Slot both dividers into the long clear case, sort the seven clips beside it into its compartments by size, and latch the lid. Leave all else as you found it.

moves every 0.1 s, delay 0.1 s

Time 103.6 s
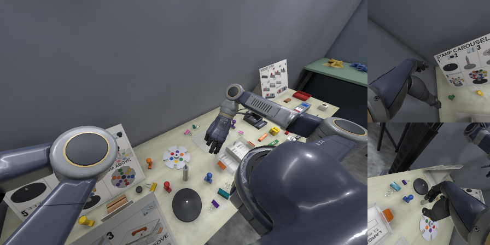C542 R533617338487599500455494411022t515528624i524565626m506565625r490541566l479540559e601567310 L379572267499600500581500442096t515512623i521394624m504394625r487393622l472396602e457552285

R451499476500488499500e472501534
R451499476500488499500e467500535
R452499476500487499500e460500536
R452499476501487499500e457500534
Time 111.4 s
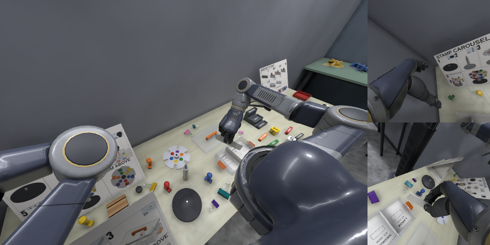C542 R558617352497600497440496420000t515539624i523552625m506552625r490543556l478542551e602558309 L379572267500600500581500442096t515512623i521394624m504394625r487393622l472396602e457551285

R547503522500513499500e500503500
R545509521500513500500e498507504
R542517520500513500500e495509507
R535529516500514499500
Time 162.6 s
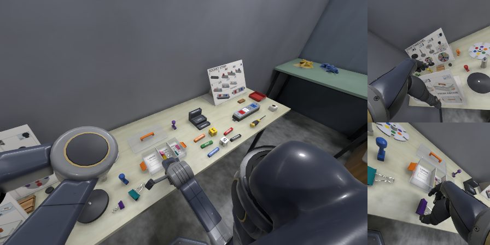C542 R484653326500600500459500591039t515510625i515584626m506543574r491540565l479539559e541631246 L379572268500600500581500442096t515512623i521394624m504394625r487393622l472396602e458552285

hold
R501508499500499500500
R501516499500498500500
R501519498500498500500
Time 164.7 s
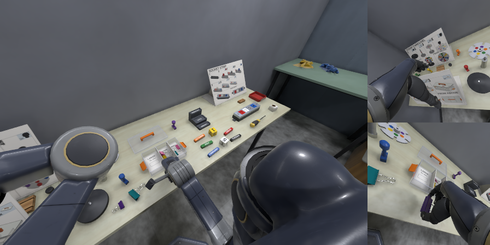C542 R483649327500600500456500590027t515517624i515576625m506544569r491540561l479540555e542634254 L379572268500600500581500442096t515512623i521394624m504394625r487393622l472396602e458552285

R469478519500495500500m500500497l500500498
R462487524500494500500
R458496526499494500500m500500497r499501498l500501498
R461507523500495500500e491488553
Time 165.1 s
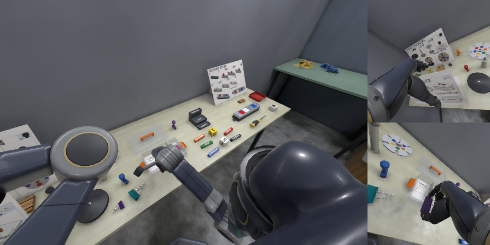C542 R469642336501600500449500586027t515518624i515576625m506544565r491540559l479540553e540633288 L379572268500600500581500442096t515512623i521394624m504394625r487393622l472396602e458552285

R467516519500496501500
R478522512500497501500m500501499r500501499l500501499
R489523506501498501500
R496524502
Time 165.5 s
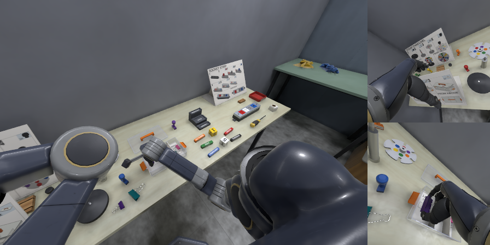C542 R457649343501600499445501583027t515518624i515576625m506544563r490541557l478541552e538631296 L379572267500600500581500442096t515512623i521394624m504394625r487393622l472396602e458552285

R500523500m500501500r500502499
R501521499500500501500
R501517499t501509499i501492499r500501500
R501510499t500503500i500497500r500499500
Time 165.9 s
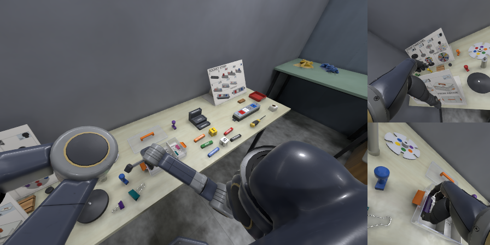C542 R456659344500600500444501583028t515517624i515576625m506545563r490543556l478541551e539633291 L379572267500600500581500442096t515512623i521394624m504394625r487393622l472396602e458552285

R500504499t500499500i500501500m500499500
Rt500498500i500502500r500499500
Rt500497500i500503500
Rt500496500i500504500
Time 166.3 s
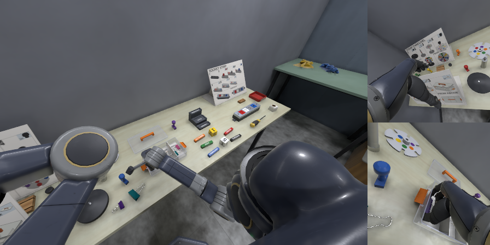C542 R456661344500600500444500583031t515515624i515578625m506544563r490541556l478541551e540633290 L379572267500600500581500442096t515512623i521394624m504394625r487393622l472396602e458552285

hold
Rm500499505r500500503l501498502
R501498499m500500506r500499504l500498506
R501492499t500499500m500501507r500499507
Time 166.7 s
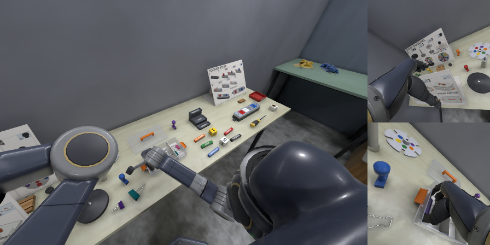C542 R456661344500600500444500583035t515512624i515582625m506543565r490541558l479540552e540633290 L379572267500600500581500442096t515512623i521394624m504394625r487393622l472396602e458552285

R500484499m500500506
R500477499m500499505r500500504
R500473496500499500500l501500502
R496477486500496500500m500500502r500500502
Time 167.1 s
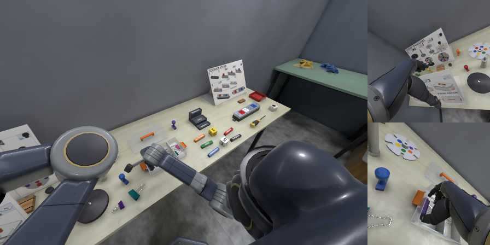C542 R456653343500600500444500583036t515511624i515582625m506543573r490540564l478539557e538632294 L379572267500600500581500442096t515512623i521394624m504394625r487393622l472396602e458552285

R492484475500493500500t500496500i500504500e498498506
R488493463500489500500t500495500i500505500l500500501
R486499455500487500500t500496500
R485502451500486500500
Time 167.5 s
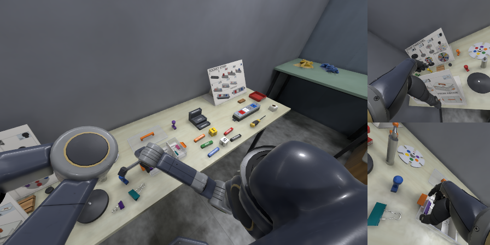C542 R452648331500600500434500575042t515508624i515586625m506543574r490540566l479539559e538632293 L379572267500600500581500442096t515512623i521394624m504394625r487393622l472396602e458552285

R485502452500486500500
R485502454500487500500
R487503460500488500500
R493508475500493500500
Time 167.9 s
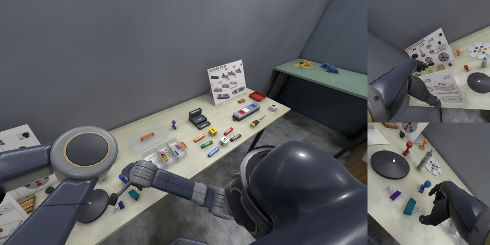C542 R445649311500600501420500560043t515507624i515586625m506543574r490540566l479539559e536633290 L379572267500600500581500442096t515512623i521394624m504394625r487393622l472396602e458552285

R498513490499497500500
R500509497
hold
hold
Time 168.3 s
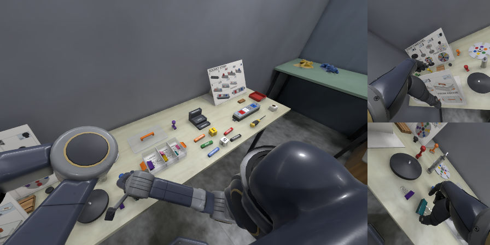C542 R444653306500600500417500556043t515507624i515586625m506544574r490540566l479539559e537633287 L379572267500600500581500442096t515512623i521394624m504394625r487393622l472396602e458552285

R500504500
R501509500
R501514500501501500500
R501517501
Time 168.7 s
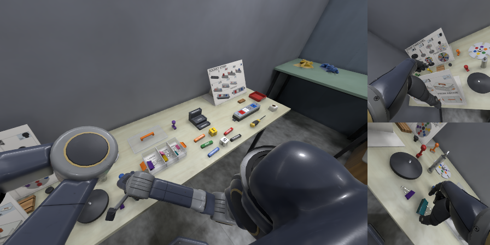C542 R444655307500600500417500556043t515507624i515586625m506544574r490540566l479539559e538634286 L379572267500600500581500442096t515512623i521394624m504394625r487393622l472396602e458552285

R501515501
R501510500t500505500i500496500
R501505500i500495500
R501502500t500505500i500495500
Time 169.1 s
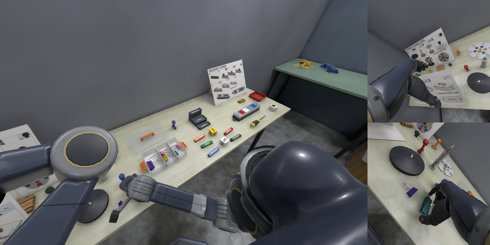C542 R444661307500600500418500557040t515509624i515585625m506544574r490540566l479539559e540635281 L379572267500600500581500442096t515512623i521394624m504394625r487393622l472396602e458552285

R501501500t500504500i500495500
R501501499t500503500i500495500
Rt500503500i500495500
Rt500503500i500495500
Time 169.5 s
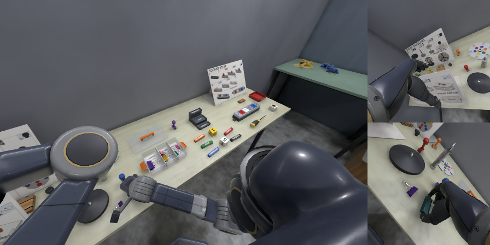C542 R444662307500600501418500557032t515514624i515578625m506544574r490540566l479539559e540635280 L379572267500600500581500442096t515512623i521394624m504394625r487393622l472396602e458552285

Rt500504500i500495500
Rt500501500i500498500
R500499499t501505499i501495499m500500499r500500499l500500499
R500492499t501510499i501490499m500500497r500500497l500500497
R501483500t501512498i501489498l501500497e497498515
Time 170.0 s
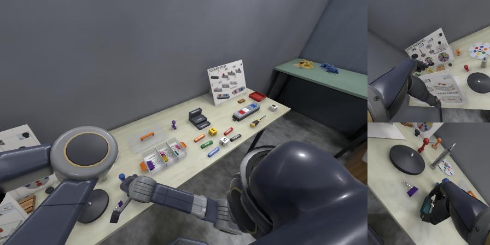C542 R444661307500600501418500557030t515515624i515576625m506544574r490540565l478539559e540635281 L379572267500600500581500442096t515512623i521394624m504394625r487393622l472396602e458552285

R501476502500501500500t501512498i501488498m500500497r500500497
R502472505500503500500t500512499i501488498m500500497r500500497l501501498
R504468514500506500500m500500497l501501498
R508466525500509500500m500500497r500500497l500500498
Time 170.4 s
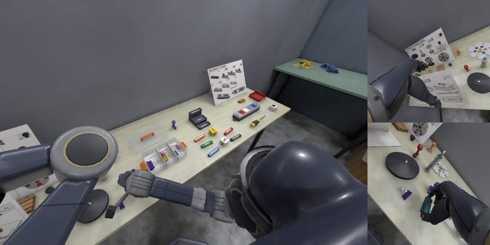C542 R445649310500600501421500561028t515516624i515575625m506544569r491540561l479540555e536633291 L379572267500600500581500442096t515512623i521394624m504394625r487393622l472396602e458552285

R511473538500511500500m500500497r499500497l500500498
R513484546499512500500
R514494551500513500500t501512498m500500497r500501498l500501498
R515502551500513500500e504495513
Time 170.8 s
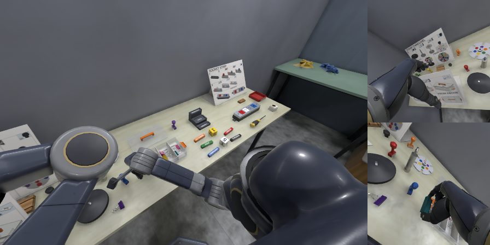C542 R450641330500600500433500574028t515516624i515575625m506544566r490540558l479540553e535630298 L379572267500600500581500442096t515512623i521394624m504394625r487393622l472396602e458552285

R513511544500511500500
R510518535501509500500m500501498r499501499l500501499
R506522521501506500500
R503523508
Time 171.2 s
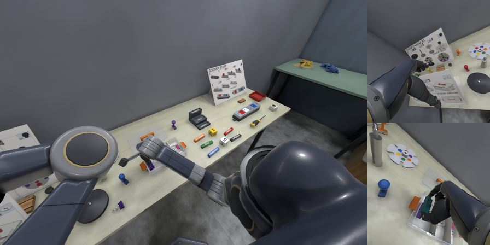C542 R455648345500600500444500583028t515516624i515575625m506545563r490541557l478542552e537630299 L379572267500600500581500442096t515512623i521394624m504394625r487393622l472396602e458552285

R501521501501501500500r500501499
R501517499t501509499i501491499
R501511499t500503500i500497500
Rt500499500i500501500r500499500
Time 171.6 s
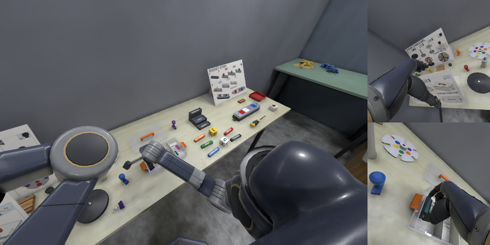C542 R455656346500600501444500583029t515516624i515576625m506545563r490542556l478542551e538631295 L379572267500600500581500442096t515512623i521394624m504394625r487393622l472396602e458552285

R500500499t500498500i500502500
Rt500497500i500503500
Rt500496500i500504500
Ri500504500m500499505r500499502l501498502
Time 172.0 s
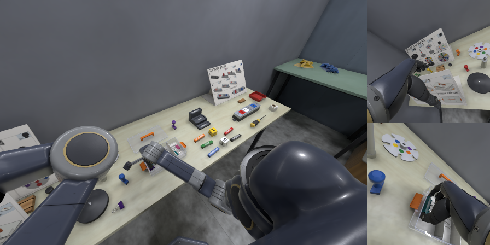C542 R455656346500600501444500583034t515513624i515579625m506545563r490541556l478542551e538631295 L379572267500600500581500442096t515512623i521394624m504394625r487393622l472396602e458552285

Rt500498500i500503500m500498507r500499506l501497503
R500498499m500498508r500499505l500498505
R500492499m500500506
R500484499m500501504r500500502l500500503
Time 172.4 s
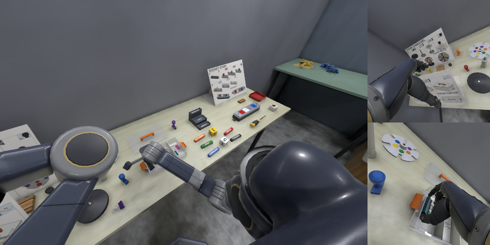C542 R455655346500600501444500583036t515511624i515582625m506543572r490540562l478539556e538631296 L379572267500600500581500442096t515512623i521394624m504394625r487393622l472396602e458552285

R499476496r500500502
R497472490500499499500t500504500i500496500m500500502r500500504l501500503
R491475477501498498500t500505500m500500501
R485480465502497497500i500496500e486493513
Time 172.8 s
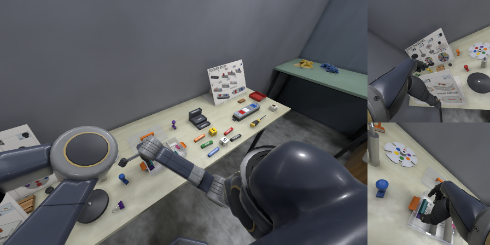C542 R454645343501600501444500583034t515512624i515580626m506543574r490540565l479539558e536630299 L379572267500600500581500442096t515512623i521394624m504394625r487393622l472396602e458552285

R481487456502497496500t500504500i500496500e483493511
R480494453503497496500t500501500i500499500e479494507
R479498451503496496500t500503500i500496500
R479500451502496496500t501500500i500501500
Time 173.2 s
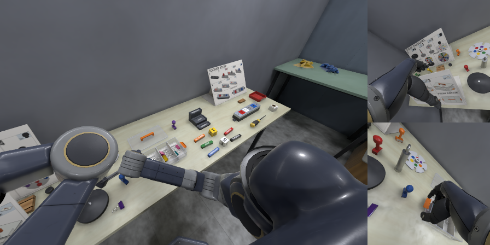C542 R445641324506600505440500580028t515516624i515576626m506543574r490540566l479539559e529627303 L379572267500600500581500442096t515512623i521394624m504394625r487393622l472396602e458552285

R479503452502497497500t500499500
R480508453502497497500t500499500
R483517459502497497500
R487524467502497497500
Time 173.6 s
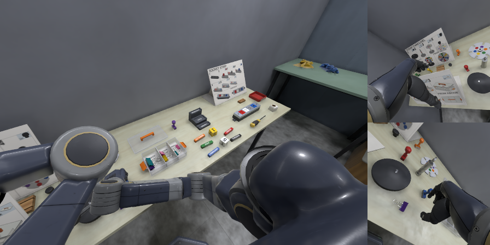C542 R437643304511599509436500577029t515516624i515577626m506543574r490540566l479539559e517625302 L379572267500600500581500442096t515512623i521394624m504394625r487393622l472396602e458552285

R493523481
R498518493
R501510499
hold
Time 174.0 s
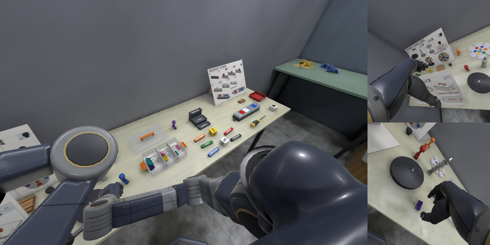C542 R434653297513599511434501575029t515516624i515577626m506543574r490540566l479539559e515626299 L379572267500600500581500442096t515512623i521394624m504394625r487393622l472396602e458552285

hold
hold
R500504499
R500509500501500500500e502499502
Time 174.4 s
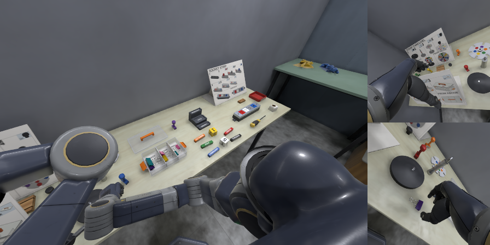C542 R434653297513599511434500575029t515516624i515577626m506543574r490540566l479539559e515626299 L379572267500600500581500442096t515512623i521394624m504394625r487393622l472396602e458552285

R501514500
R501516500
R501515499
R501511500t500505500i500495500
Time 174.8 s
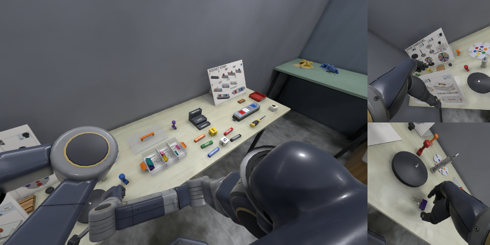C542 R434660297513598511434500575029t515516624i515577626m506543574r490540566l479539559e517627298 L379572267500600500581500442096t515512623i521394624m504394625r487393622l472396602e458552285

R501506500
Rt500505500i500494500
R500501499t500505500i500494500
Ri500494500
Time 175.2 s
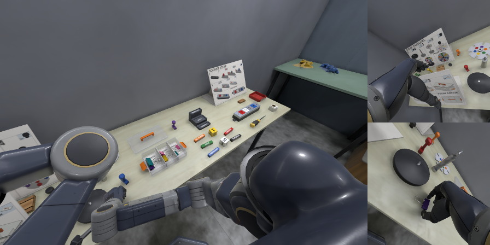C542 R434662298513598512434500575021t515521625i515572626m506543574r490540566l479539559e517627298 L379572267500600500581500442096t515512623i521394624m504394625r487393622l472396602e458552285

Rt500505500i500494500
Rt500505500i500493500
Rt500505500i500493500
Rt501503499i501495499
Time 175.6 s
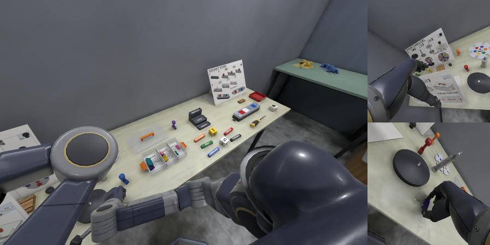C542 R433662298513599512434499575016t515524625i514568626m506543574r490540566l479539559e517627298 L379572267500600500581500442096t515512623i521394624m504394625r487393622l472396602e458552285

R502501499500501499500t501507498i502491497m500500498r500501499l500500499
R502494499t501511497i502487496m500500497r500500497l500500497
R502485499t501512497m500500497l501500497
R502477501t501511498i501490498m500500497r500500497
